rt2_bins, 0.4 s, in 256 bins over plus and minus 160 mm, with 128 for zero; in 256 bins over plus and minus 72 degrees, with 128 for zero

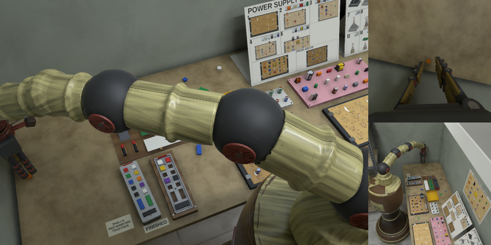R 847 -95 71, 0 0 -100, -77 64 0, 34. Base. Camera 290 287 957, 11 -59 -80, -98 -21 2

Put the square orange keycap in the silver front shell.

0 129 129 114 128 129 127 188 128 128 128
